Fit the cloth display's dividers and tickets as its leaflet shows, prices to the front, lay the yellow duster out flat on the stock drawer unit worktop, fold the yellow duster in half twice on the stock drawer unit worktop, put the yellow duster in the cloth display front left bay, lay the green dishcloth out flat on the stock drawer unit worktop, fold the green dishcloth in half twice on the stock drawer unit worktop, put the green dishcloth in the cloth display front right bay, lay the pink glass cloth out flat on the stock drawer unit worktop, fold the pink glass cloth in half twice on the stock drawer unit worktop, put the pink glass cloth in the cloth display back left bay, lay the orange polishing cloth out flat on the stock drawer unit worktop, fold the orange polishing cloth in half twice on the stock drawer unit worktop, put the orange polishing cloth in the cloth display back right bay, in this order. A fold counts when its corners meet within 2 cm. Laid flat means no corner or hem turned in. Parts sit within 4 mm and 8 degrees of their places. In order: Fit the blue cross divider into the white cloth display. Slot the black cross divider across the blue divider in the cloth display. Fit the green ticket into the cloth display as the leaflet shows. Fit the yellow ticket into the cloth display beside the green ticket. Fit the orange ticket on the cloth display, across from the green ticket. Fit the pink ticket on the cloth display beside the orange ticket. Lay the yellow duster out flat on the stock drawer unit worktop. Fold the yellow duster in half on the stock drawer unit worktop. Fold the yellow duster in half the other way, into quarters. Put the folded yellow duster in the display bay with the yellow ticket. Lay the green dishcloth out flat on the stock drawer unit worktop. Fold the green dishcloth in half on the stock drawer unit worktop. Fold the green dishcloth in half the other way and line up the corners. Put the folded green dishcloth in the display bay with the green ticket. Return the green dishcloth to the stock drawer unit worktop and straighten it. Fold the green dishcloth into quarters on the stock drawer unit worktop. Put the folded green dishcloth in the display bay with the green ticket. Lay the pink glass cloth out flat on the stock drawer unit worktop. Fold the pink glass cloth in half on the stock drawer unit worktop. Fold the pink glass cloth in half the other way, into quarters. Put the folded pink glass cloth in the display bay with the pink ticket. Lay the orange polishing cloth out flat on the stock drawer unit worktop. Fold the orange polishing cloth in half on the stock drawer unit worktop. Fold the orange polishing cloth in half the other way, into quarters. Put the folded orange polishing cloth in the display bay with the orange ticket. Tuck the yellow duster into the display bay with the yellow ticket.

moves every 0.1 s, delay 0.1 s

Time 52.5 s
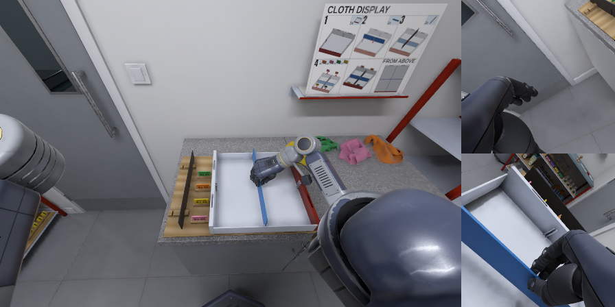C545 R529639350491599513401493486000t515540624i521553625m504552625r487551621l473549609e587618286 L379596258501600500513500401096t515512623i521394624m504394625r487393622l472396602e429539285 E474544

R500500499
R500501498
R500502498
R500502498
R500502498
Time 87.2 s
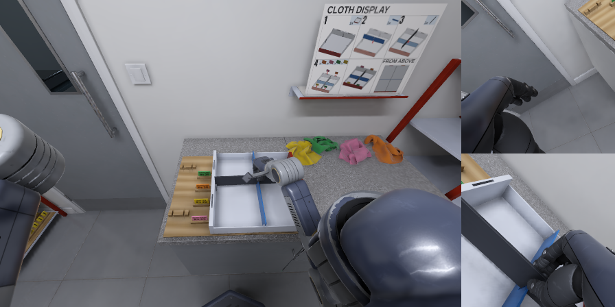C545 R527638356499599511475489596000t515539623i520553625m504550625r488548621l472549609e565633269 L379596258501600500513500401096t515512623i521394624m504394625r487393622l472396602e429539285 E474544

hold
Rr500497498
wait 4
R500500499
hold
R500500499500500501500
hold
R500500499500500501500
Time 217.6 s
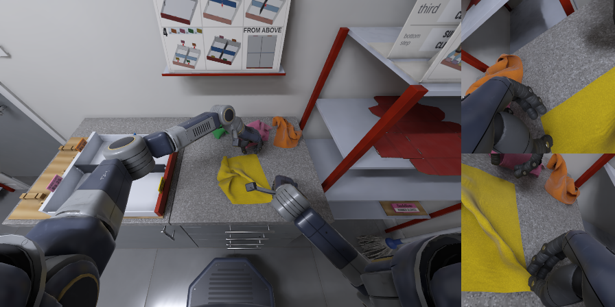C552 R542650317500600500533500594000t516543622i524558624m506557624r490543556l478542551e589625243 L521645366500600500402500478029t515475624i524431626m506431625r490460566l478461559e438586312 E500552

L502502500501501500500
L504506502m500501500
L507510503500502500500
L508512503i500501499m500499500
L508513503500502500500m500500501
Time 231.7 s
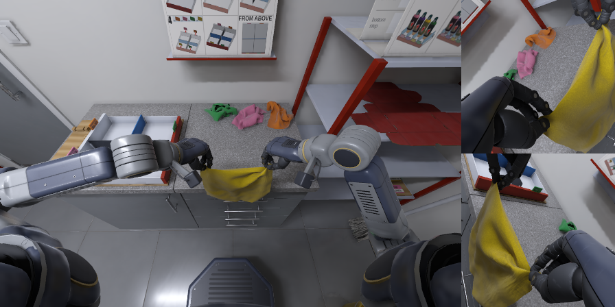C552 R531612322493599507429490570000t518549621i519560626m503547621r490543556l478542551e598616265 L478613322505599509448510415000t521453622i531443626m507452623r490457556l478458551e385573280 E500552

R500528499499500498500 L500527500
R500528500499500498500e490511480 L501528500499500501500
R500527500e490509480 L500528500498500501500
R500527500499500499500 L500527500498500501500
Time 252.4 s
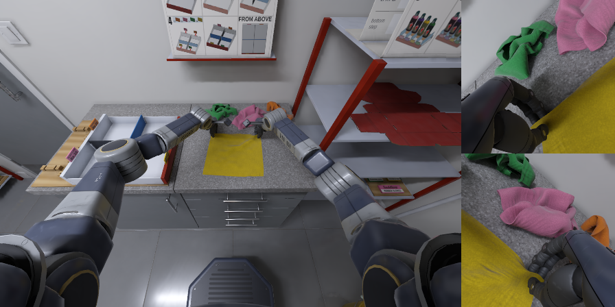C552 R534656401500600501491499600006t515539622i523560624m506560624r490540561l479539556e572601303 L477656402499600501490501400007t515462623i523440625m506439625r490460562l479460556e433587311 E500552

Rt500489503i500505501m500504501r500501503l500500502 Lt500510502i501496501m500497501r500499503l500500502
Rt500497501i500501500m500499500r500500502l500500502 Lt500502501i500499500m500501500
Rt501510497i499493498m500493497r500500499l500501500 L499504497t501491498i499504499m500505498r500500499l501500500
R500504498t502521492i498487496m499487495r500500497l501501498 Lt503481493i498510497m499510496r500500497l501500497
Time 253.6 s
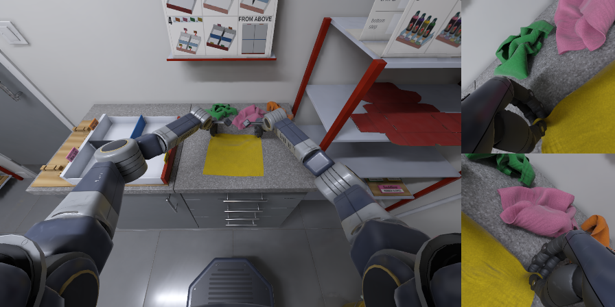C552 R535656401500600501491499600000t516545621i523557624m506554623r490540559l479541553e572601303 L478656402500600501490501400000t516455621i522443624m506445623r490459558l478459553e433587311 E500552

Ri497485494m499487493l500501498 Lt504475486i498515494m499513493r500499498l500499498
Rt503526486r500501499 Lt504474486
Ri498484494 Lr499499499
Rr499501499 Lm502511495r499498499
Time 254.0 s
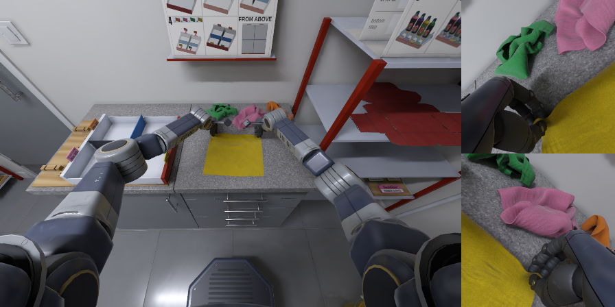C552 R535656401500600501491499600000t516545621i523556624m504554623r490542557l478542551e572601303 L477656402500600501490501400000t516454621i523443624m502448622r490458556l478458551e433587311 E500552

Rr499501499 L500504498499500500500m503510495
R499504498t503527485m501487493
Lt504474486i497516494m502510494
Lm500511494
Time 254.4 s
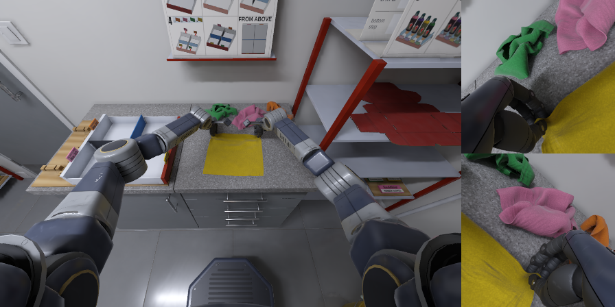C552 R535656401500600501491499600000t517545621i525555624m504553623r490542556l478542551e572601303 L477656402500600501490501400000t517454621i524443624m505448623r490457556l478458551e433587311 E500552

Lt503474485
R500501498 L500502498t503473484i497517493m499512493
R500495498 L500495498
R500486496t503527485 L500486496
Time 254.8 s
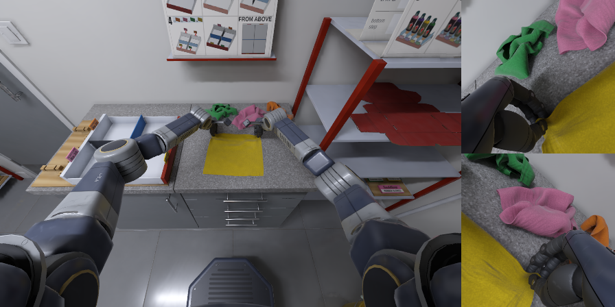C552 R535656400500600501491499600000t517545621i525556624m504553623r490542556l478542551e572601303 L477656401500600500490500400000t517454621i525443624m509448623r490457556l478458551e432587310 E500552

R500476491501500500500i495484493 L500476492501500500500t502472484i495517493
R499472486 L499472486502500500500
R498472484502500500500t503527485 L498472484502500500500
R498475483502500500500m501487493 L498476482502500500500i496518492
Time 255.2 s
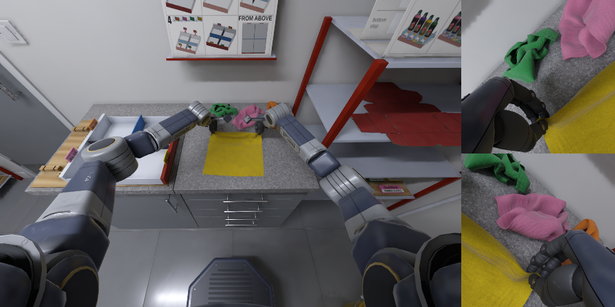C552 R535646396500600502491498600000t517545621i524556624m504553623r490542556l478542551e577602300 L477646397499600502490502400000t517454621i524443625m508448623r490457556l478458551e424584308 E500552

R498481479502500500500 L498481479502501499500e479494494
R498484475503500500500 L498484476503501499500m497513493
R498484474503500500500m503489494e512508487 L498484474503501500500t502471484i494517493
R498486473503500501500e511508486 L498486472503501500500
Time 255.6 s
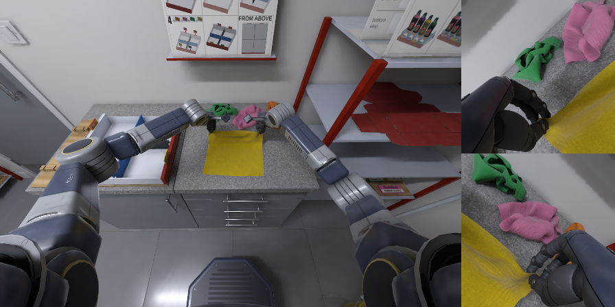C552 R534637387500600507491493599000t516545621i524556625m502551622r490542556l478542551e583606294 L476638388500600507490507401000t518454622i527444625m505449623r490457556l478458551e414582304 E500552

R497493471503500501500e508513482 L498492471503500499500
R497499470504500500500e505516479 L498499470503500499500i494518492
R498501470504500500500 L498501470504501500500
R498504471503500500500 L498504471504501500500i496519492
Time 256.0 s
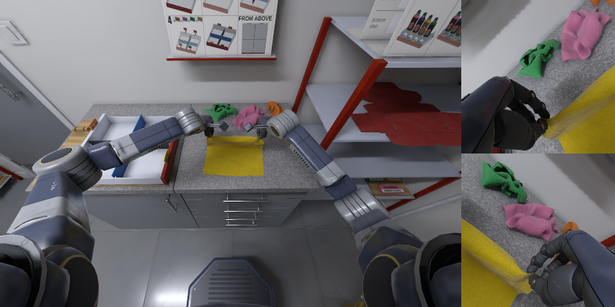C552 R533635375499599513491487599000t516545621i524556625m502551622r490542556l478542551e586613284 L476635376501599512489512401000t516453622i522442625m503450623r490457556l478458551e405585298 E500552

R498510472503500500500 L498509473503501499500t505472483
R498515473503500500500 L498514474503501499500i500520491e490513484
R498516473503500500500 L498515474503500500500
R498516474503500500500 L498516474503500500500
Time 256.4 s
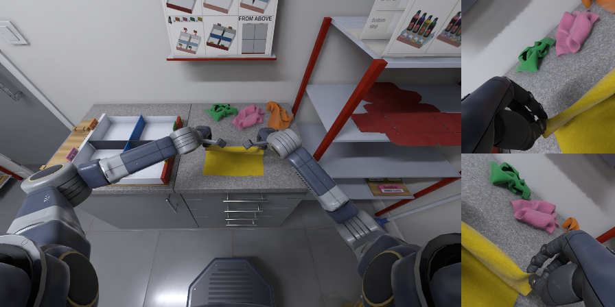C552 R532640364499598518492482598000t516545621i524556625m502551622r490542556l478542551e584622271 L475639365502598518488518402000t517453622i524442625m503450623r490457556l478458551e401592290 E500552

R499517475503500500500e491516465 L499518476503501500500i495519492
R499519476503500500500 L499519477503501500500
R499520477503500500500 L498519477503500499500
R498518480502500500500 L498518480502500499500e496513482
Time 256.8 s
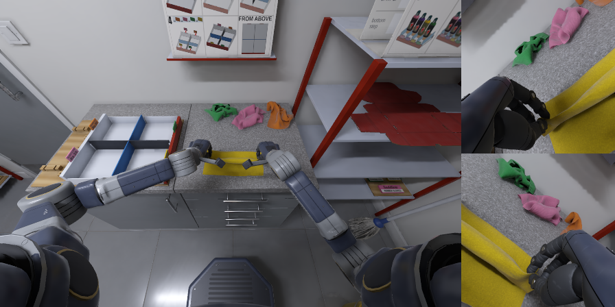C552 R532648353498597523492477597000t516545621i524556625m502551622r490542556l478542551e577629253 L474647355503597522488523403000t517453622i525443625m503450623r490457556l478458551e398600281 E500552

R499513485501500500500 L499514485502500500500
R499508491501500500500 L499508491
L500503496
R500501498
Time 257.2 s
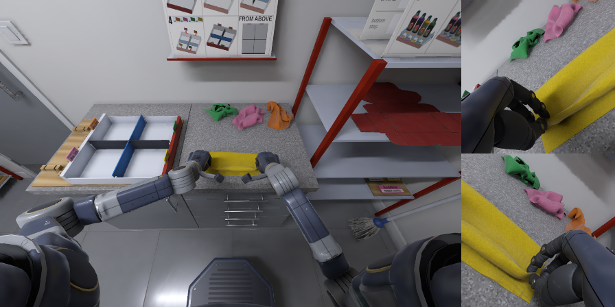C552 R531652349498597525492475596000t516545621i524556625m502551623r490542556l478542551e572632245 L474652350503597525488525404000t517453622i525443625m503450623r490457556l478458551e398603277 E500552

L501500499
hold
hold
L500500499
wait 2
R501501497 L500500498
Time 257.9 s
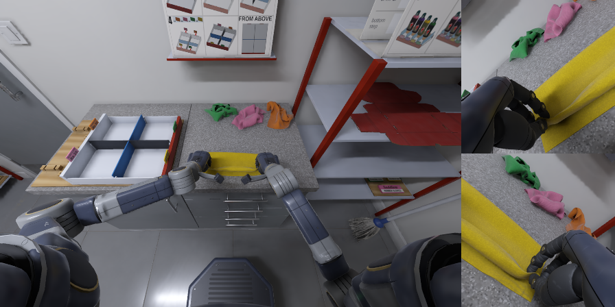C552 R531652348498597525492475596000t516545621i524556625m502551623r490542556l478542551e572632245 L474652350503597525488525404000t517453622i525443625m503450623r490457556l478458551e398603277 E500552

R501501495501500500500 L500500496501501500500
R500500494502500500500 L500500493502501500500
R501500492503500500500 L499500492503500500500
R501501491 L499501491503499499500
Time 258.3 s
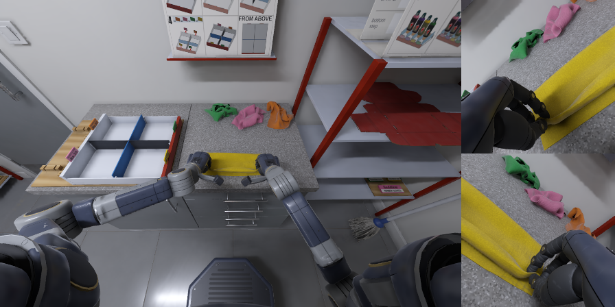C552 R531653347498596527492473596000t516545621i524556625m502551623r490542556l478542551e575631242 L474653348503596527487527405000t517453622i525443625m503450623r490457556l478458551e397604274 E500552

R502502491502500501500 L500502491
R501503492502500501500 L500502493501500500500
R501502494 L499501495
R500501497 L499501497501500500500
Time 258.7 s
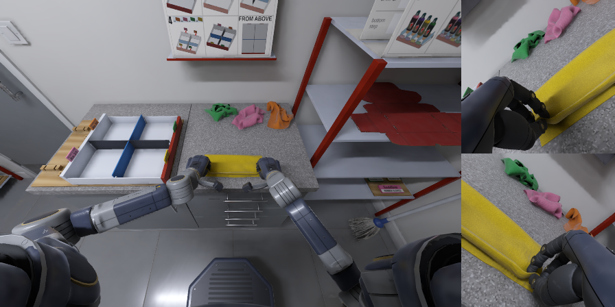C552 R532654344498595530492470595000t516545621i524556625m502551623r490542556l478542551e580629241 L474653345504596529488529405000t517453622i525443625m503450623r490457556l478458551e397605271 E500552

hold
Rt503527485
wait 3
Ri496483493
R501500500
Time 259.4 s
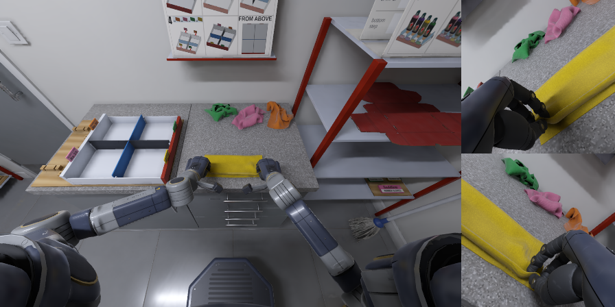C552 R532654343498596529492470595000t516546622i525556625m502551623r490542556l478542551e581629240 L473654345504595530488530405000t517453622i525443625m503450623r490457556l478458551e397606271 E500552

hold
R501499499501500500500t503528484m503488493
Ri495483492
Rt503528484
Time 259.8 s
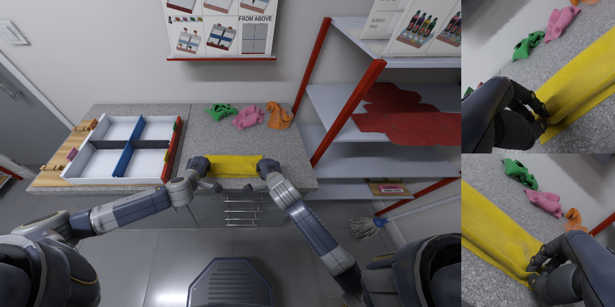C552 R532654343498595530493470595000t519546622i526556625m507552623r490542556l478542551e581629240 L474654345504595530488530405000t517453622i525443625m503450623r490457556l478458551e397606271 E500552

R500500499t502529484i494482492m498486492
hold
hold
Ri498479491
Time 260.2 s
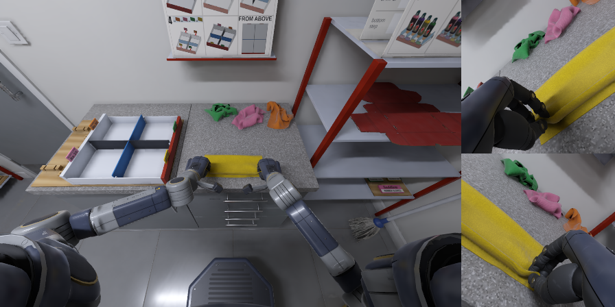C552 R532654344497595530492470595000t517546622i521558626m505552624r490542556l478542551e581629240 L474654345504595530488530405000t517453622i525443626m503450623r490457556l478458551e397606271 E500552

hold
R501500499499500500500t502525486i498481492m500488493r500500501l500500501e493503499 L500499498499500500500t503476487i496517493m502510494r500500501l500500501
R500499498496500500500t498512495i496488496m501497499r500499504l501498503e489504501 L500499497497500501500t501489495i497510496m502503498r500503503l501501504
R500499497494500499500t496491501i498502499m501511502r500498508l501499505 L500500497494500501500t499510501i498498499m503491501r501504506l501502506
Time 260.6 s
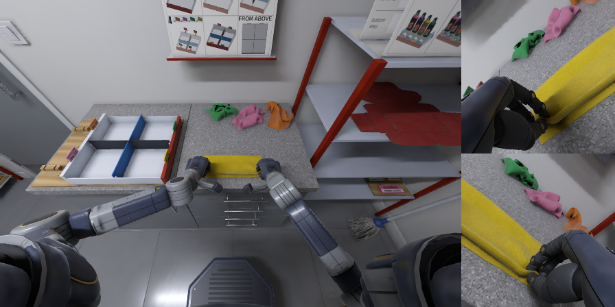C552 R532654343498596528493472596000t520546622i524558626m507549623r490542558l478541552e579630240 L473654344503596528488528405000t517453622i525443626m503450623r490458557l478459552e397605271 E500552

R500499496493500499500t495488502i499502499m500511502r500499505l500498504 L501500496492500501500t498513502i498497500m503490502r500501505l501502506
R500500495492500499500t494483502i499505499m500516503l500499502 L500500494492500501500t497519503i499494500m503486503r500500504
R500500494491500499500i500506500r500500502l500500502 L501500493491500501500t498513502m501491502r500500502l500501503e499490513
R500500493491500500500t499491500i500508500m500508500l500500502 L500500493491500501500t500510500i500492500m500492500r500500502l500500502
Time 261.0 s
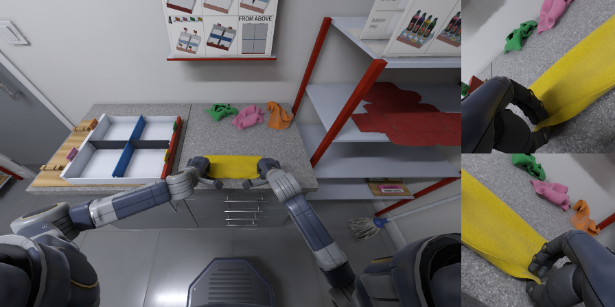C552 R532654342499598517492482598015t515532624i523562625m507563625r490541563l478540556e574631242 L473654342502599517488517402016t515469624i523438625m507437625r490460563l479461558e397603274 E500552

R499500491491500500500t501497500i500504500m500502500r500500502 L500500492491500502500t500502500i500497500m500498500r500500502l500500501
R500501491492500499500t501495500i500506500m500504500r500500502l500500501e489501506 L501500492492500501500t500504500i500495500m500495500r500500502
R500501492494500499500l501500501e498500506 L501499493494501501500r500500502
R501500495497500500500e503499505 Lm500497500
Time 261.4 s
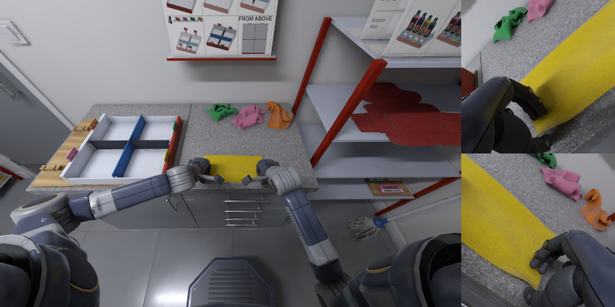C552 R532655338500600504492496600030t515525624i524570625m506569625r490541566l478540558e567633244 L473654339500600503487503401030t515475624i523431625m507430626r490460565l479461559e397599279 E500552

R501499498499500500500e503499504 L501499498499500500500
Rl500499501e502499502
R501500499 L500500499
hold
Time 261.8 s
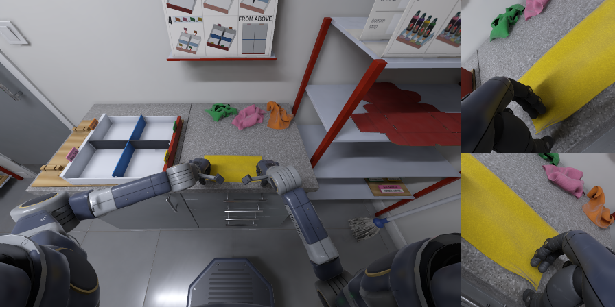C552 R532655337500600503492497600032t515523624i524571625m506570625r490541566l479539559e567633245 L473655338500600502487502401032t515476624i523430625m507429626r490460566l479461559e397599280 E500552

hold
hold
R501500497499501500500m500499500 L501500497499499500500t500498500i500501500m500501500
R501501496498501500500t501507499i500498500m500496499r500500499l500500499 L501501494498498500500t500496500i500504500m500504500
R501502496498501500500t500503500m500497500r500499500l500501500 L501502492498498501500t501491498i500504499m500504498r500500499
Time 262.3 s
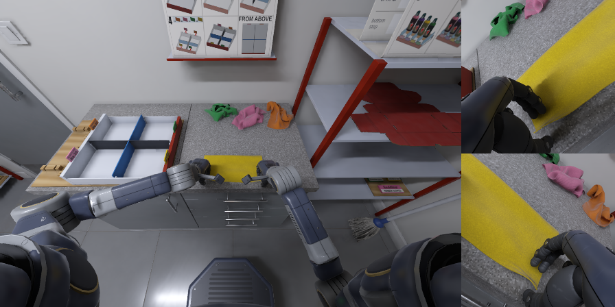C552 R532655337500600502493498600032t515523624i524571625m506570625r490541566l479539560e567633245 L474655338500600501488501401030t515475625i523431625m507430626r490460566l479461559e397599280 E500552

R500502495498501500500t500501500m500499500 L501502492498498501500t500498500i500502500m500503500r500500501
R500501496t501512497i499494499m500493498r500500499l500500499 Lr500500501
Rt500501500i500498500m500499500r500501500l501500500
Rt500507499i500497500m500496499r500500499
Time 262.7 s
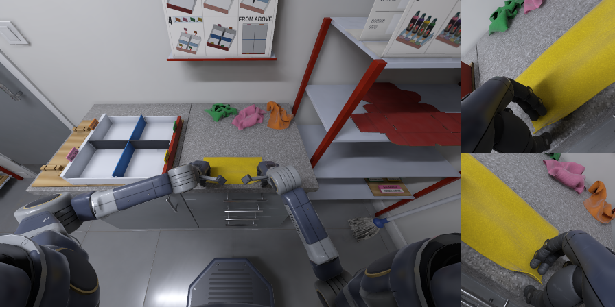C552 R532655336500600500494500600017t516533623i523566625m507564624r490540565l479539559e567633245 L474655336500600499490499400024t515472624i523433625m507433625r490460567l479461559e398600280 E500552

Rt499494502i501501501m500503501r500500501l500500501 Lr500500499
Li501500500
hold
hold
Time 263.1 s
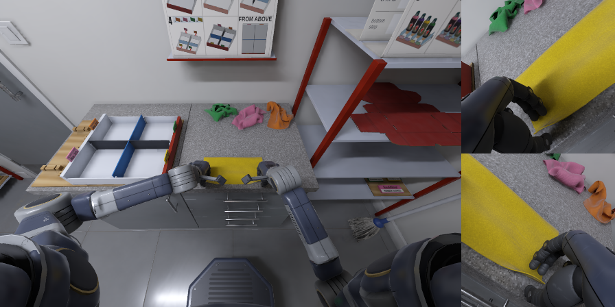C552 R532655336500600500494500600023t515528625i524566625m507566625r490540566l478539560e567633245 L474655336500600499490499400024t515472624i524434625m507434625r490460566l479461559e398600280 E500552

R500502499 Lm499500500
L500502499
hold
Rt500503500i500499501m500498501 Lt500497500i500502500m500503500
R500503499t501506499i500499500m500498500 L500503499t501494498m500503499
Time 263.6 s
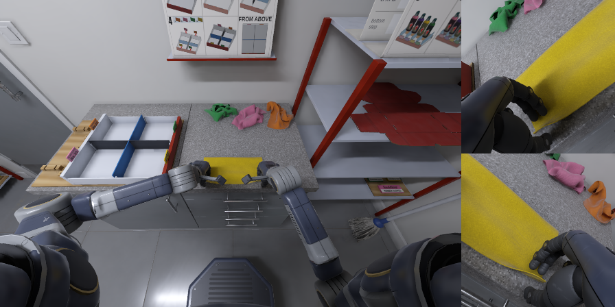C552 R532655336500600500494500600023t515527625i524565625m507566625r490540566l478539560e567633245 L474655336500600500490500400024t515472624i524434625m506434625r490460566l479461559e398600280 E500552

R500503500499500500500t500503500i500499500m500499500 L500503500t500498500i500501500m500501500
R500503501t500504499i500498499m500498499 L500502501t500497500i500504500m500504500
R500502501t501514496i499492498m499493498r500500498l501500498 L500502502t500492498i499504499m500504499r500500499l500500499
R500502501t500504500i500497500m500496500r501500500l501500500 L500502502t500500501i500500501m500500501r500500501l501500500
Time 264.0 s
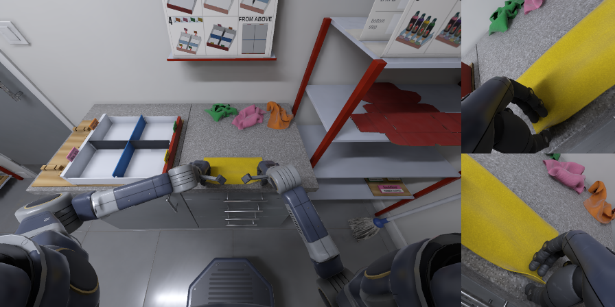C552 R532655337500600500494500600011t515535623i523561624m506561624r490540566l479539559e569632246 L474655337500600500490500400013t515466624i524439625m506439625r490460566l479461559e398600280 E500552

R500501501m500497501 L500502501t500498501i500503501m500504501r500500501
R500501501t499498502i501499502m500498502r500500501l500500501 L500502500m500503501l500500501
R500502500t500502501i501499501m500497501 L500502500t500495500i500504500m500504500
R500503500t500504500i500497501m500496501 L500503500t500494500i500505500m500505500
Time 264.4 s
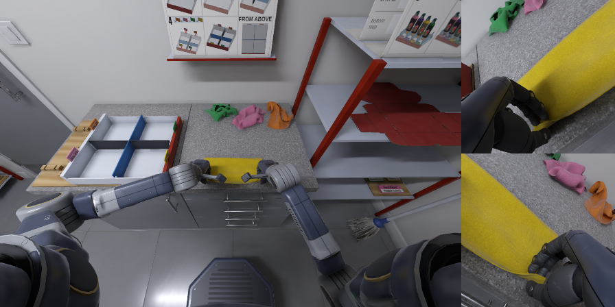C552 R532655338500600500494500600006t515536625i523557625m506557625r490540566l479539560e570632248 L474655337500600500490500400007t515464625i523443625m506442625r490460566l479461560e398600281 E500552

R500503499t500506499i500496500m500495500 Lt500494500
Rt500508499i500496500m500495500 Lt500494499i500504500m500504500
R500503499t500503499i500495500m500494500 Lt500492499i500505500m500505500
Ri500495500m500500499 Lt500494499i500502500m500505500
